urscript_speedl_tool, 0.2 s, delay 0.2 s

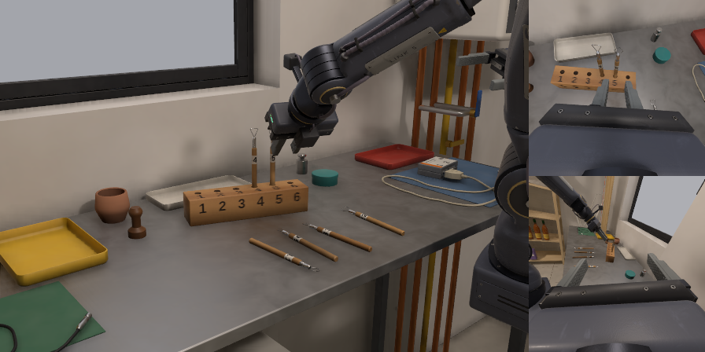R 451 138 1175, -96 7 -28, -29 -31 91, 110. L 40 252 988, -24 68 69, 94 -1 34, 29. Camera 397, 0 30 95, 100 0 0

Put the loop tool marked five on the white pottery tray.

speedl(in_tool([-0.001, 0.001, 0.001, 0.00, 0.00, 0.00]), a=5) # right
rq_move(0) # right
speedl(in_tool([0.002, -0.003, 0.021, 0.00, 0.00, 0.00]), a=5) # left
rq_move(189) # left
